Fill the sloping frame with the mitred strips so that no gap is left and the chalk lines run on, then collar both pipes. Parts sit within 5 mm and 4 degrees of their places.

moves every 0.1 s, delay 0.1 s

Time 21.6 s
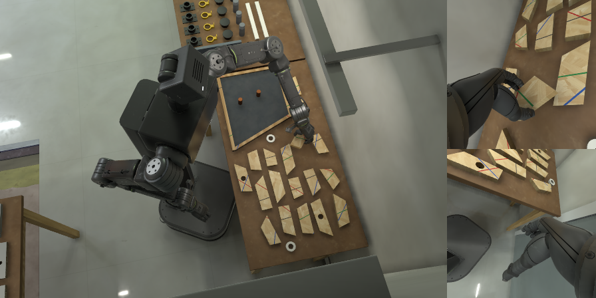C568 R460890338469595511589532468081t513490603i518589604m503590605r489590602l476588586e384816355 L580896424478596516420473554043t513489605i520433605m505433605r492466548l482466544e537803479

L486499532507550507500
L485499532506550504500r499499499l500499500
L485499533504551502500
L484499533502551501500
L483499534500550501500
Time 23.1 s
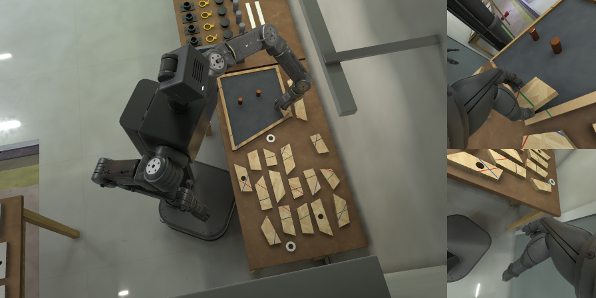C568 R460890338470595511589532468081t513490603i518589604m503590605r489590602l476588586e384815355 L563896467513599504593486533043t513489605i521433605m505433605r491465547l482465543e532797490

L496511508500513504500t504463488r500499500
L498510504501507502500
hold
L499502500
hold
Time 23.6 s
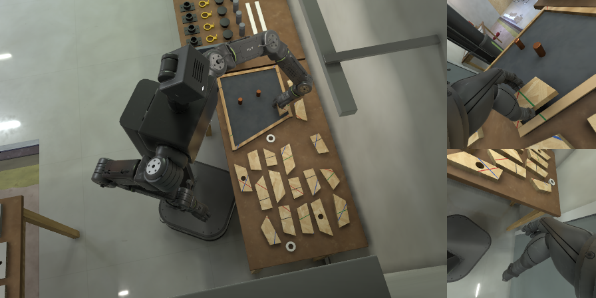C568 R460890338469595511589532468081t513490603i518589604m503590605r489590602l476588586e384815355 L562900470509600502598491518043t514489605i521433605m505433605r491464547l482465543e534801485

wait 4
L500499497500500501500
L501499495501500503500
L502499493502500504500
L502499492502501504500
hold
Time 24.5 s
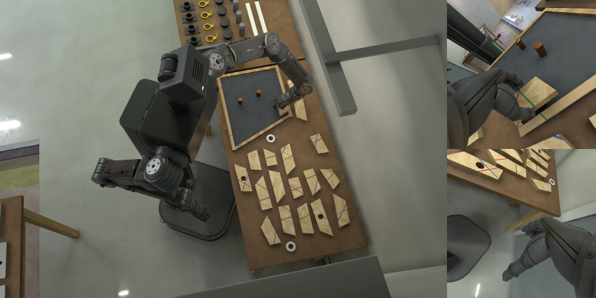C568 R460890338470595511589532468081t513490603i518589604m503590605r489590602l476588586e384815355 L562900469506600503598494518043t514489605i521433605m505433605r491464547l482465543e535802483

L500499496501500502500
hold
L499499499500500500500
hold
hold
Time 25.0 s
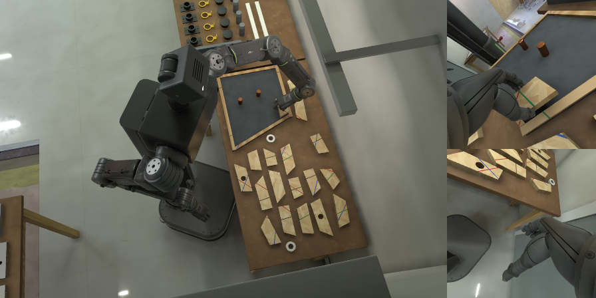C568 R460890338469595511589532468081t513490603i518589604m503590605r489590602l476588586e384815355 L562900468503600504598496517043t514489605i521433605m505433605r491464547l482465543e536803481

hold
L499500500
L499503500
L499510500
L499516499
L501515498
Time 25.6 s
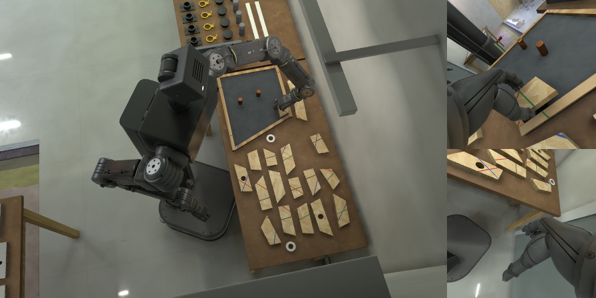C568 R460890338470595511589532468081t513490603i518589604m503590605r489590602l476588586e384815355 L562902468503600504598496517043t514489605i521433605m505433605r491464547l482465543e536805479

L503509497
Li497520495m500518494
hold
hold
L500499498t502472493i498515497m500514496
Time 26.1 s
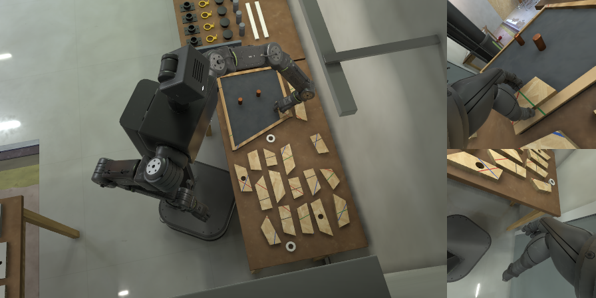C568 R460890338469595511589532468081t513490603i518589604m503590605r489590602l476588586e384815355 L563906468503600504598496517043t514489605i520433605m505433605r491464547l482465543e536808476

Lt500490499i500505500m500505499
L501499498t500501500i500499500m500499500
L502499498t500501500i500499500m500499500
Lt500501500i500498500m500498500
Lt500502500i500498500m500498500
L501500500t500506500i500496500m500496500r500501501l500501501
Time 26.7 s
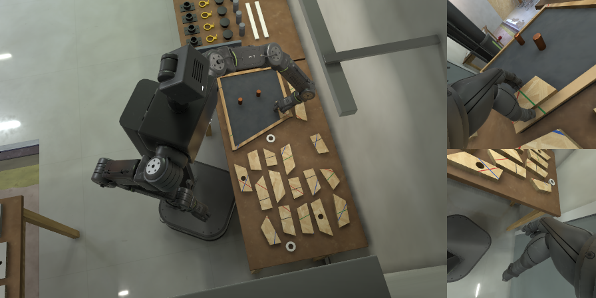C568 R460890338470595511589532468081t513490603i518589604m503590605r489590602l476588586e384815355 L564905467503600504598496517048t514491605i520430605m505430605r491464547l482465543e536808476

Lt499507500i500492500m500492500r500501504l500500502
Lt499504500i500494500m500494500r500501503l500502504
Lt499501500i500498500m500498500r500501506l500501502
Lt499499500i500503500m500502500r500501504l501502503
L499496499500499500500t500502500i500499500m500499500r500501504l501501503
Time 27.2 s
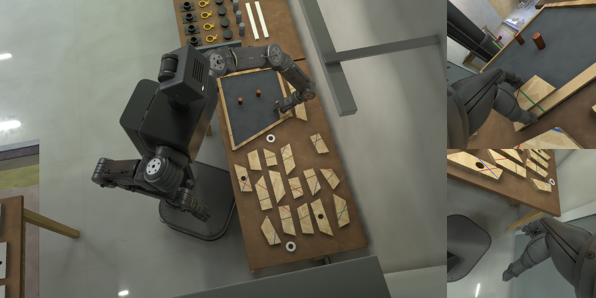C568 R460890338469595511589532468081t513490603i518589604m503590605r489590602l476588586e384815355 L564906468503600504598496517062t513497605i520423605m505423605r491466551l481466546e537808475

L501484496500495498500t500502500i500499500m500499500r500500502
L504472493501488496500e499475524
L507471488502478493500l500500501e497473526
L510479483503469491500e496480521
L514490479505461490500e494488514
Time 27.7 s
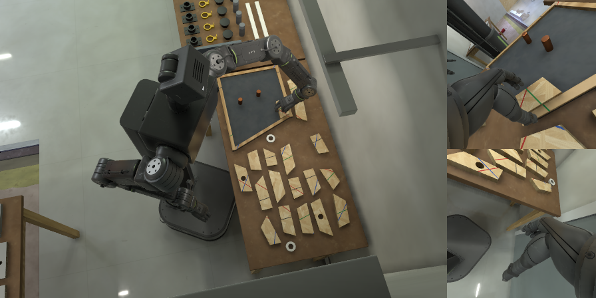C568 R460890338469595511589532468081t513490603i518589604m503590605r489590602l476588586e384816355 L566898465508599507594490533063t513499605i520423605m505423605r492466555l482468549e536800483

L517496476506456489500e497493509
L519498474507453490500
L520499473508452491500
L520499473508451493500
L520500473507451495500
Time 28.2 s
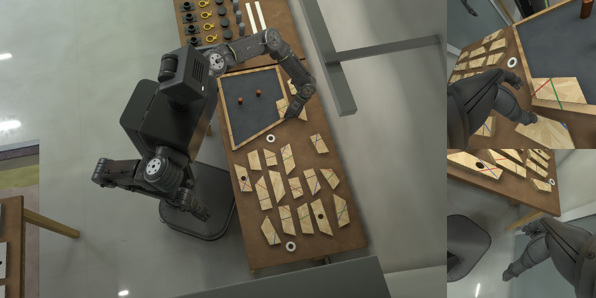C568 R460890338469595511589532468081t513490603i518589604m503590605r489590602l476588586e384816355 L574896457512596523557474578063t513499605i520423605m505423605r492466555l482468550e535798486

L521500473506451497500e509498489
L521500474504452498500e512498486
L521499475503452499500
L521499476501451499500
L521499476499451498500
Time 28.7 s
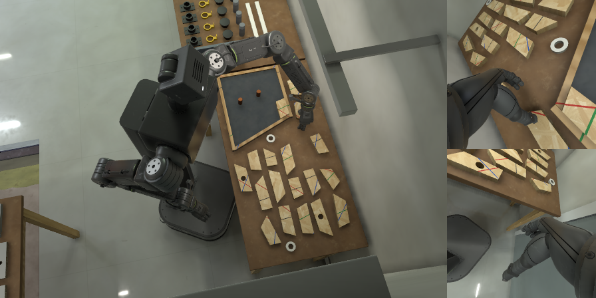C568 R460890338469595511589532468081t513490603i518589604m503590605r489590602l476588586e384816355 L582896446493593535490464593063t513499605i520423605m505423605r492466555l482468550e539797481

L521499477497451497500
L520498477495451495500
L519499477494451494500e509496488
L519499477494451492500
L518499477495452490500
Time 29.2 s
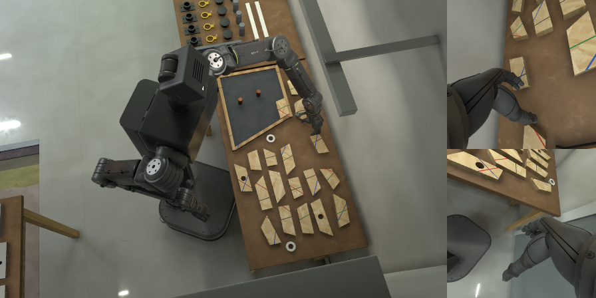C568 R460890338469595511589532468081t513490603i518589604m503590605r489590602l476588586e384816355 L591896436476595519428469562063t513499605i520423605m505423605r492466555l482468550e543797476

L518498476496452487500
L518498477497452485500
L517498478499454485500
L515500480500458486500
L511506484501466488500
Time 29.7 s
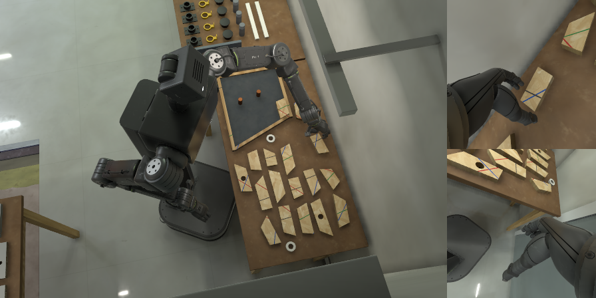C568 R460890338469595511589532468081t513490603i518589604m503590605r489590602l476588586e384816355 L600896425487599500401487500063t513499605i520423605m505423605r492466555l482468550e543803470

L508513488502474491500e501520467
L504518493502483494500
L502518496502491497500
L500513499501496498500
hold
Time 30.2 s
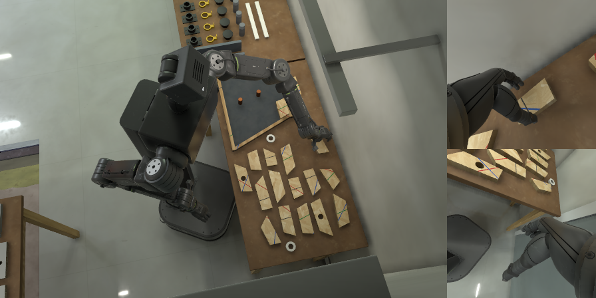C568 R461890338469595511589532468081t513490603i518589604m503590605r489590602l476588586e384816355 L604902420500600499407499464063t513499605i520423605m505423605r492466555l482468550e543811458

hold
hold
hold
L499506500t500496500i500504500m500505500
L499513500
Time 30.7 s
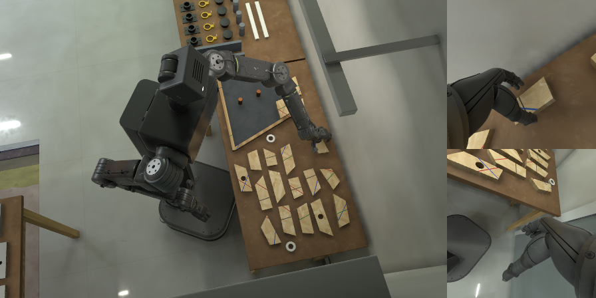C568 R460890338469595511589532468081t513490603i518589604m503590605r489590602l476588586e384816355 L605904420500600500407500463062t513498605i520424605m505424605r492466555l482468550e542813456

L499516500500499500500t500496500i500504500m500505500
L499513500t500496500i500505500m500505500
L498508500t500496500m500505500
Lt500496500i500505500m500505500
L499500500t500496500i500505500m500505500
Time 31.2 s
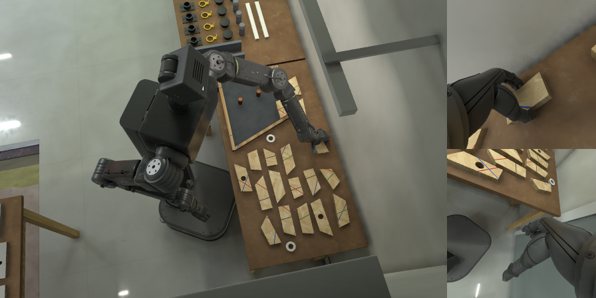C568 R460890338469595511589532468081t513490603i518589604m503590605r489590602l476588586e384816355 L604909420500600500408500462049t513492605i520431605m505432605r492466555l482468550e541816452

Lt500501500i500505500m500501500
Lt499500500i500500499
Lt500486498i499505499m500506498r500500499l500499499
Lt502471494i499511498m499513496r500500497l501499498
Lt503462490i499517497m499518494
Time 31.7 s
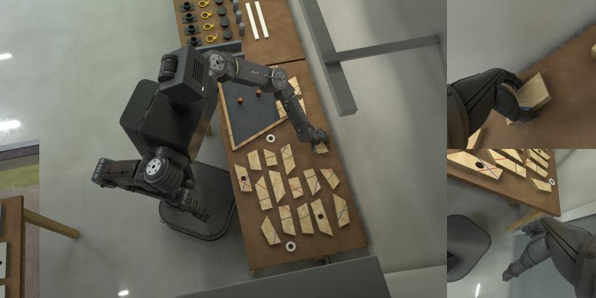C568 R460890338469595511589532468081t513490603i518589604m503590605r489590602l476588586e384816355 L605909420500600500408500462045t513490604i520433605m505433605r492466554l482467549e541816452

Lt503465491i499518497l501500498
L498496501t503464489i498520496m500520494r500500498l500500498
L495483507501501500500t503464489r500500498
L491469516501501499500i498519496r500500498l500500498
L484462531500502499500e500472554
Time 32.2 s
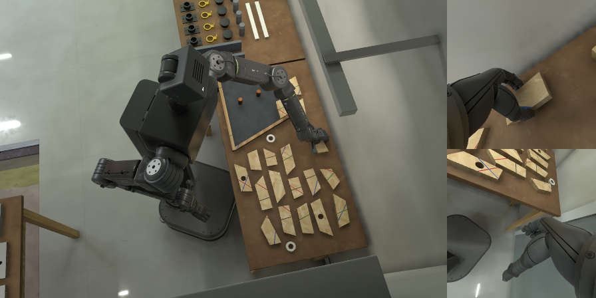C568 R461890337469595511589532468081t513490603i518589604m503590605r489590602l476588586e384816355 L604906421500600500407500462043t513490605i519434605m505434605r492466551l482467546e541815454

L476466544500502499500r500500498l500499498e493470561
L470477555500503499500e485473561
L467489561501503498500e478478557
L465497564501504498500r500499498l500499499
L464499565501504498500
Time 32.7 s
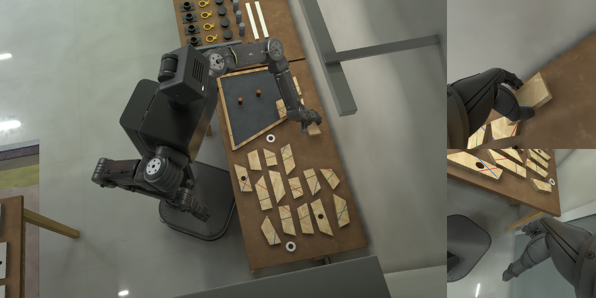C568 R460890338469595511589532468081t513490603i518589604m503590605r489590602l476588586e384816355 L592896445504600501406504467043t513490605i519434605m506434605r492466549l482466544e535803483

L464499565500504499500
L464499566501504499500
L465499566501503498500
L465499565501503498500
L465499564500503498500
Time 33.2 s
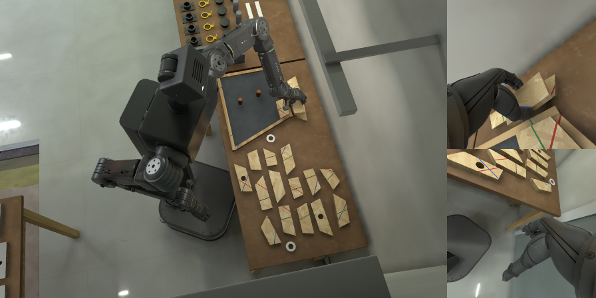C568 R460890338469595511589532468081t513490603i518589604m503590605r489590602l476588586e384816355 L578896471507600502404507472043t513490605i519434605m506434605r492465548l482465543e523795498

L465499564501504498500
L465499565501504498500
L465499564501504498500
L468499560
L471500554501503499500
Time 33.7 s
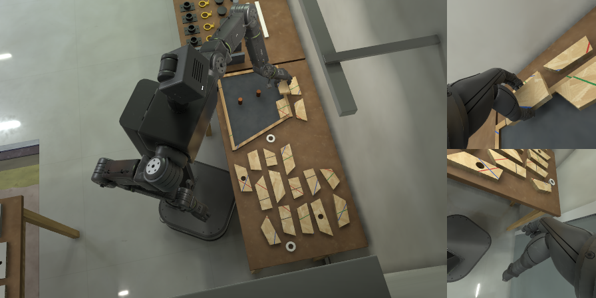C568 R460890338470595511589532468081t513490603i518589604m503590605r489590602l476588586e384816355 L562895499510599502403510477043t513490605i519434605m506434605r492465548l482465543e512786507

L477504543
L482508531500502499500
L490511518
L494511510e494513500
L498507504501500500500
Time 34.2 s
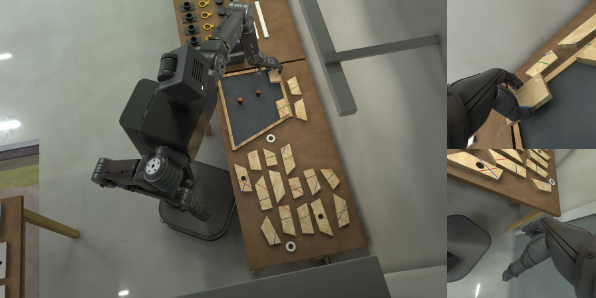C568 R460890338470595511589532468081t513490603i518589604m503590605r489590602l476588586e384815355 L554898515512599502403512480043t513490605i519434605m506434605r492465548l482465543e509785509

L498503502
hold
hold
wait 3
L500499498
hold
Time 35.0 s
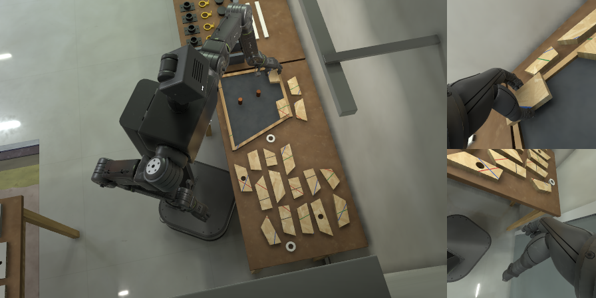C568 R460890338470595511589532468081t513490603i518589604m503590605r489590602l476588586e384816355 L554900516511599503403512480043t513490605i519434605m506434605r492465548l482465543e508788509

hold
hold
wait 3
L502502495498502499500e493506501
L502502498497503499500e484509504
L501502501498502499500
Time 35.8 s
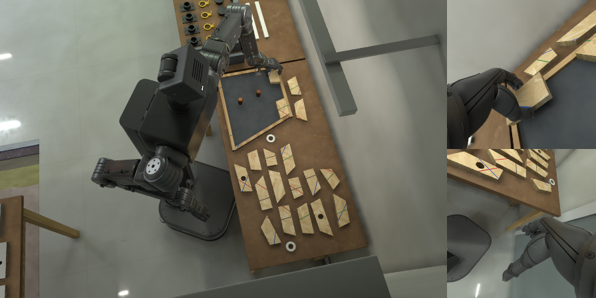C568 R460890338470595511589532468081t513490603i518589604m503590605r489590602l476588586e384816355 L554900515512599501403512481043t513490605i519434605m506434605r492465548l482465543e507788509

L500501504
L501507501e492511499
L501515499e486521498
L501516500e485523497
L501510503r500499499l500500499e487518498
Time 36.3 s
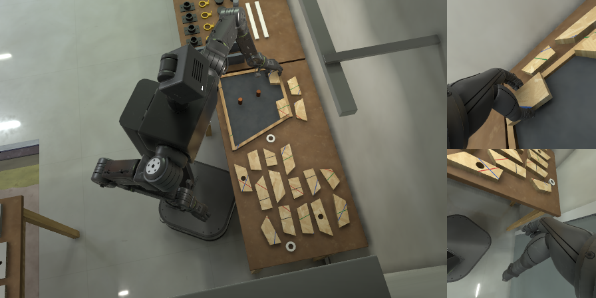C568 R460890338470595511589532468081t513490603i518589604m503590605r489590602l476588586e384816355 L554904516512599500402512482043t513490605i519434605m506434605r492465548l482465543e502793509

L501503504e491509499
hold
hold
hold
Lt502468492i499516498m499516496r500499500
Lt500486498i500507499m500507498
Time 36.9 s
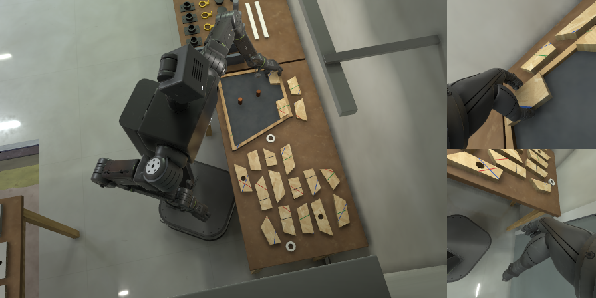C568 R460890338470595511589532468081t513490603i518589604m503590605r489590602l476588586e384815355 L555906517513599500402512482043t513490605i519434605m506434605r492464547l481465542e498798509

L500500500t500501500i500499500m500499500r500501500
Lt500501500r500501500
Lt500501500i500498500m500498500
Lt500501500i500498500m500498500
Lt500504500i500496500m500495500
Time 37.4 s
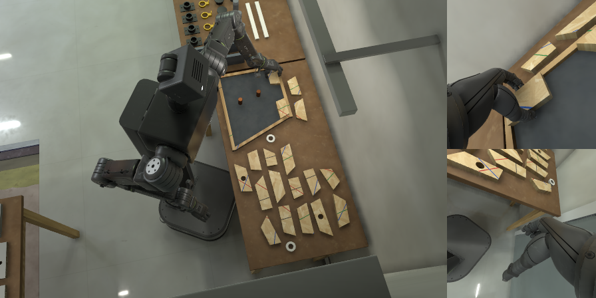C568 R460890338470595511589532468081t513490603i518589604m503590605r489590602l476588586e384815355 L555906517513599500402513482048t513493605i520432605m506433605r492465547l481465542e498798509

Lt500506499i500493500m500491500r500500503l500500502
L500499499t499504500m500490500r500501503l500501503
Lt499501500i500498500m500495500r500501506l501502505
Lt499498500m500501500r500500504l500501503
Lt500498500r500500502l501502503
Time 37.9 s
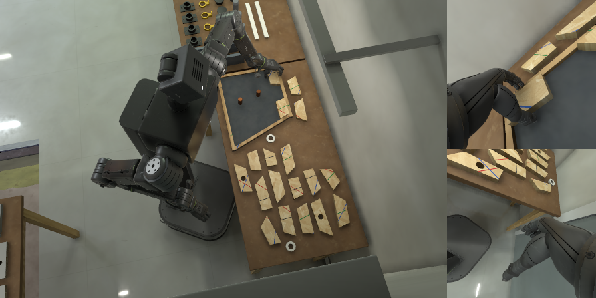C568 R460890338470595511589532468081t513490603i518589604m503590605r489590602l476588586e384815355 L555906517513599500402512482062t513498604i520425605m506422605r492466550l482466545e498798509

Lm500503500r500500502l501501502
Ll501501502
hold
Lr500500502
Ll500499501
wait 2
Le495502501
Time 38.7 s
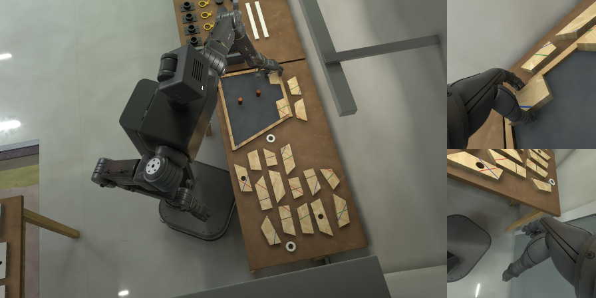C568 R460890338470595511589532468081t513490603i518589604m503590605r489590602l476588586e384815355 L555906517513599500402512482058t513496604i520426605m506426605r492466556l482467550e498798509

Le489505501
L500500498e482509501
Le477511500
Le474514499
Le473515497
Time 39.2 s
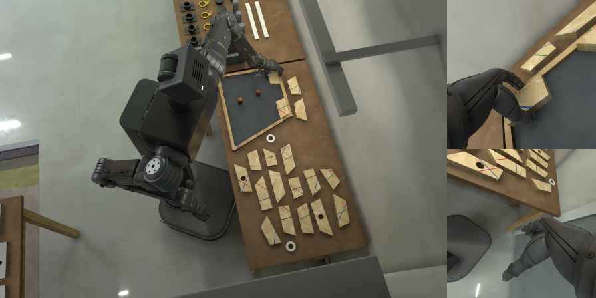C568 R460890338470595511589532468081t513490603i518589604m503590605r489590602l476588586e384816355 L555906517512599500402512482058t513496604i520426605m506426605r492466556l482467550e493800509

Le473517495
Le475517494
L500499499i500499500e478516493
L499489495500504499500t500503500i500497500m500497500e484500500
L497474487500509500500e489479510
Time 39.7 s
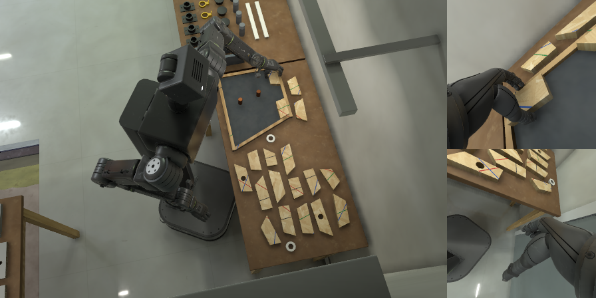C568 R460890338470595511589532468081t513490603i518589604m503590605r489590602l476588586e384816355 L555906517512599500402512482058t513496604i520426605m506426605r492466556l482467550e482807507

L494463473500519500500t500502500e483471513
L491460459500529501500i500499500e468483506
L487467449500538502500e455508493
L485477443501544502500
L483488438501548501500
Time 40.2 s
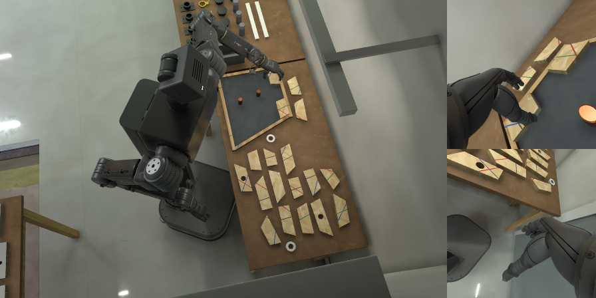C568 R460890338470595511589532468081t513490603i518589604m503590605r489590602l476588586e384816355 L551892503510599496402511519063t513498604i520423605m506423605r492466556l482467550e473800510

L484495435501550501500
L484499433500551501500
L485500433501551502500
L484500433501551502500e529505500
L483499433501551501500e539502501
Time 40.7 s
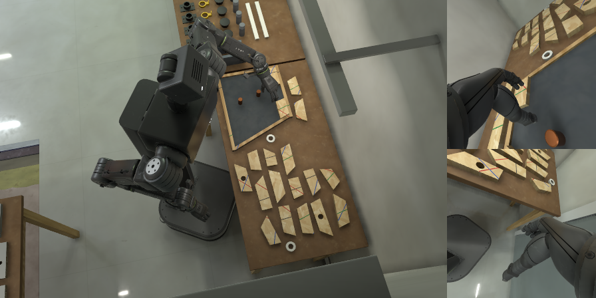C568 R460890338470595510589532468081t513490603i518589604m503590605r489590602l476588586e384816355 L544890475504600494441508580063t513498604i520423605m506423605r492466556l482467550e470806506

L482499433501551501500e545503499
L482499434501551501500e548506495
L483499435502550501500e546516487
L483499435502550500500
L483499434502550500500
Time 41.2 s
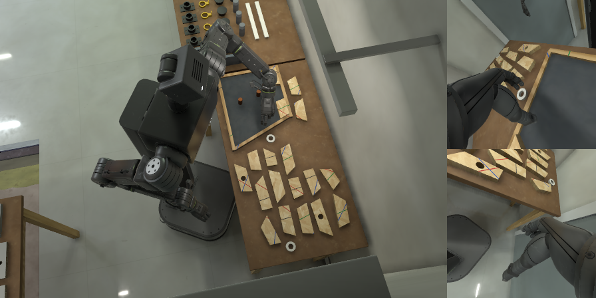C568 R460890338470595510589532468081t513490603i518589604m503590605r489590602l476588586e384816355 L537891447499600495512505599063t513498604i520423605m506423605r492466556l482467550e488809505

L483499433501551499500e543534462
L483499433501551499500e550529456
L483499434501551499500e557521451
L484503438502548499500e558516446
L486508443502544499500e554512442
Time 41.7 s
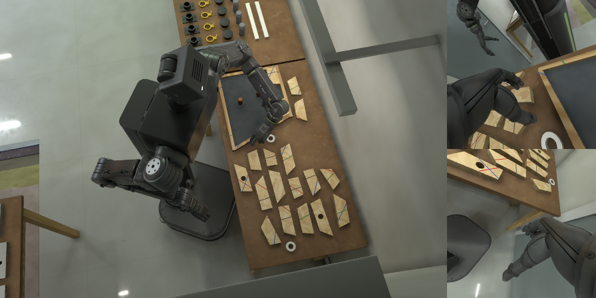C568 R460890338470595510589532468081t513490603i518589604m503590605r489590602l476588586e384815356 L530891418498600498577502564063t513498604i520423605m506423605r492466556l482467550e508822490

L488517452501537498500e545509443
L490526463500529499500e534507448
L493530476500520499500e523504459
L496527486500511499500e516502471
L498518494500505499500e509499484
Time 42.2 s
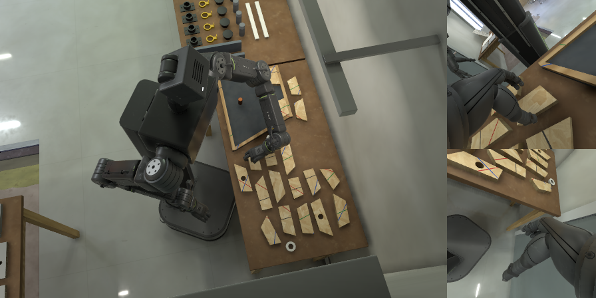C568 R460890337470595511589532468081t513490603i518589604m503590605r489590602l476588586e384816356 L526900401500600500598500521063t513498604i520423605m506423605r492466556l482467550e526826467

L499509498
hold
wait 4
L499500501
hold
hold
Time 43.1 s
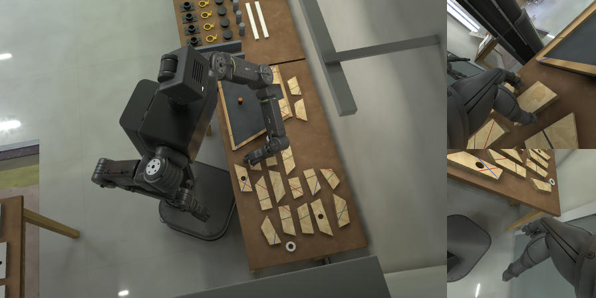C568 R460890338470595511589532468081t513490603i518589604m503590605r489590602l476588586e384815355 L525904400500600500598500519063t513498604i520423605m506423605r492466556l482467550e528826463

hold
L499506501t500496500i500503500m500504500e503499497
L499512501500501501500t500494500i500505500m500505500e505499494
L500515500i500505500m500505500e504500492
L500512500t500495500i500505500m500505500
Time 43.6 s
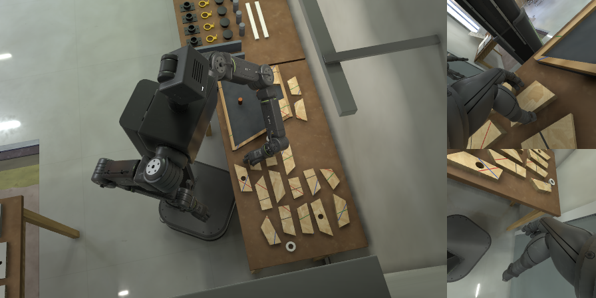C568 R460890338470595511589532468081t513490603i518589604m503590605r489590602l476588586e384816355 L525906400500600500598500518055t513494604i520427605m506427605r492466556l482467550e529826462

L499508500t500495500i500505500m500505500
L499503500t500495500i500505500m500505500
Lt500495500i500505500m500505500
Lt500494500i500503500m500503500
Lt501479497i499509499m499508498r500500498l500500498
Lt503466492i499515498m499514496
Lt503464489i499517497m499517495r500500497
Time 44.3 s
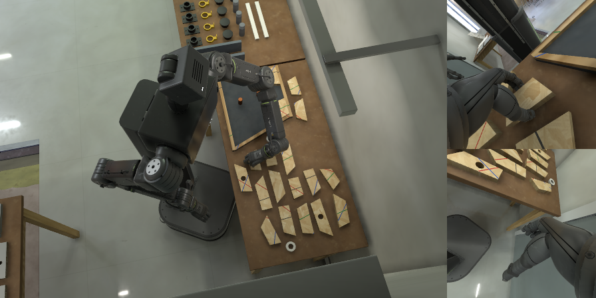C568 R460890338470595511589532468081t513490603i518589604m503590605r489590602l476588586e384816355 L525909400500600500598500518045t512489604i520432605m505432605r492466555l482467549e529826460

Lt503464488i499520496m500519494l501500498
Lr500500498
L500497501499499500500i498520496r500500498l501500498
L506484506499494500500r499500498l500500498
L513470513500487500500
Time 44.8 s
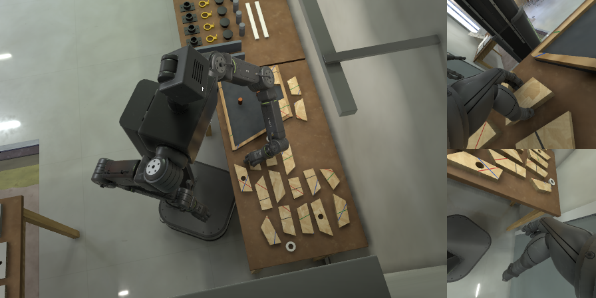C568 R460890338470595511589532468081t513490603i518589604m503590605r489590602l476588586e384816355 L525909400500600500598500518043t512488604i520432605m506432605r492466552l483467547e529826460

L524464525500477500500t504464489r500500498l500500498
L532467535500468501500
L539479544499460501500
L542490549499454502500r500499498l500499499
L541497552499451501500
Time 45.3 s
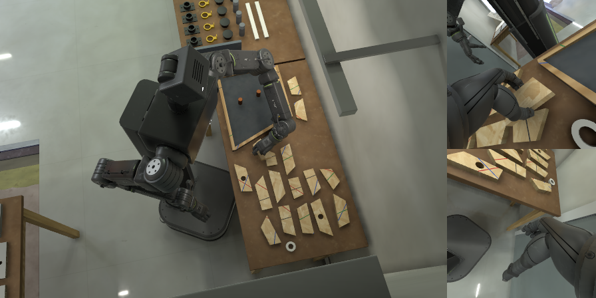C568 R460890338470595511589532468081t513490603i518589604m503590605r489590602l476588586e384816355 L536896411499600499586501551043t513488604i520432605m506432605r492466549l482467544e528817478

L539499553499450501500
L535500553499450500500
L532500552499450500500
L527500551499450500500r499499499l500499499
L524499551499450500500
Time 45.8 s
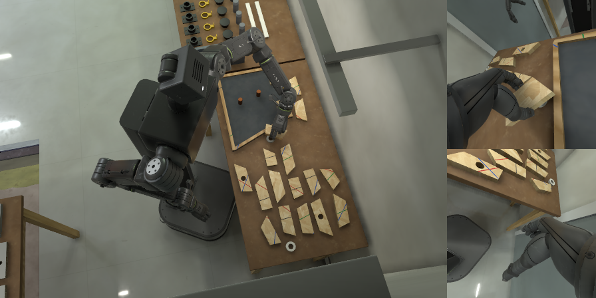C568 R460890338470595511589532468081t513490603i518589604m503590605r489590602l476588586e384816355 L553896436499600496521504598043t513488604i520432605m506432605r492465548l482466543e517805497

L519500551499450499500
L516500550499450499500
L512500549499450499500
L509500548499450499500
L504500548499450499500
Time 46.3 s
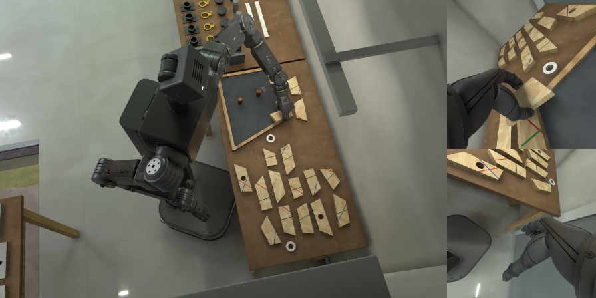C568 R460890338470595511589532468081t513490603i518589604m503590605r489590602l476588586e384816355 L561896456502600494455507589043t513488604i520432605m506432605r491464547l482465543e509798505

L500501548500450499500
L496501548500450499500
L493501547500450499500e456508507
L490500545500453498500e460509504
L489501539501457498500e466509501
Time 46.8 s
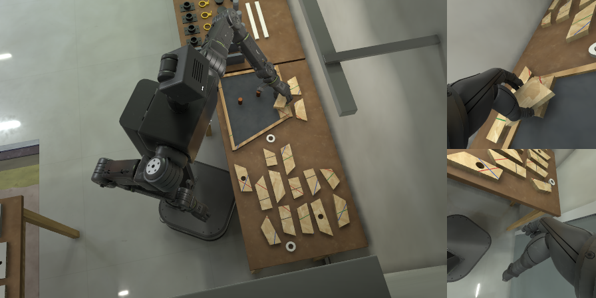C568 R460890338470595511589532468081t513490603i518589604m503590605r489590602l476588586e384816355 L561896477507600496406508534043t513488604i520432605m506432605r491464547l482465543e494798510

L489505531501466499500
L490509523501474499500
L493512514501483499500
L496512507
L498508502500496500500
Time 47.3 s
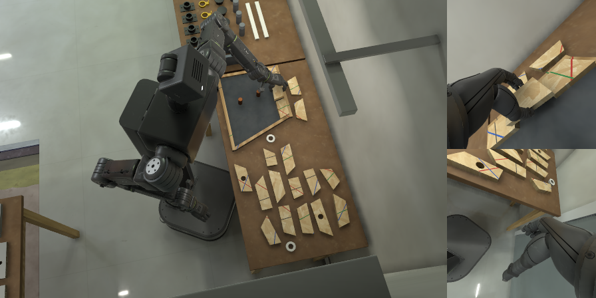C568 R460890338470595511589532468081t513490603i518589604m503590605r489590602l476588586e384815355 L557898491510600501401510486043t513488604i520432605m506432605r491464547l482465543e482803509

hold
hold
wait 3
L501499498
hold
hold
